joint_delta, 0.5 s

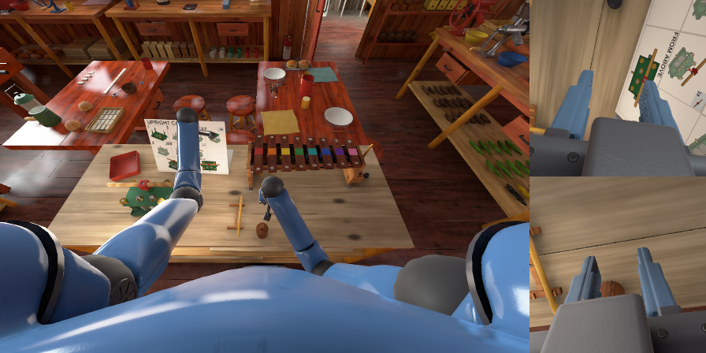R joints -32 3 110 -6 -103 29, 435 -25 938, 21 0 -98, 0 -100 0, 39. L joints 7 38 72 -15 -108 81, 637 342 1021, -1 24 -97, 100 6 0, 48. Torso joints 762. Base. Head 0 57. Camera 100 1 1674, 54 0 -84, 0 -100 0

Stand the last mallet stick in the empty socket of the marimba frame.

R502499501501500499500 L499500501499499501500 B501612499
